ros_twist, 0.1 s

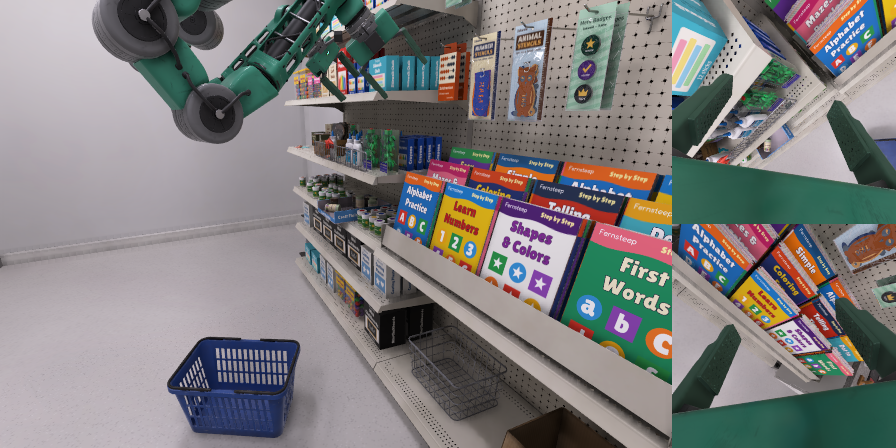R 419 -160 1199, 71 0 -71, 63 -46 63, 104. L 419 161 1200, 71 0 -71, -63 -45 -63, 104. Base. Camera -71 -972 1137, 34 89 -30, 93 -37 -3

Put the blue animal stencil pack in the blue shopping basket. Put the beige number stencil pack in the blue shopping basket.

right_twist: {linear: {x: 0.000, y: 0.000, z: 0.000}, angular: {x: 0.00, y: 0.00, z: 0.00}}
right_gripper: {position: 0.104}
left_twist: {linear: {x: 0.000, y: 0.000, z: 0.000}, angular: {x: 0.00, y: 0.00, z: 0.00}}
left_gripper: {position: 0.104}
cmd_vel: {linear: {x: 0.014, y: -0.272}, angular: {z: 0.01}}
